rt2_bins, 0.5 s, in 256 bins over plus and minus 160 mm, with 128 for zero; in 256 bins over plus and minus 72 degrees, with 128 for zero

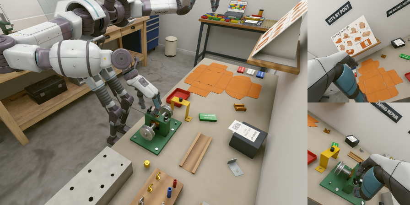R 603 -468 136, 1 0 -100, 99 -16 1, 40, tips 21 28 153, 34 88 155, 9 89 154. L 659 164 462, 0 0 -100, -100 0 0, 119, tips 22 14 152, 30 -130 154, 6 -130 154. Base. Camera 876 -1007 656, -32 71 -63, 91 42 0

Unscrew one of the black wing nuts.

0 128 128 126 128 128 128 206 128 135 128 128 120 128 128 121 128 128 128 128 128 128 128 0 128 128 128 128 128 128 128 128 128 128 128 128
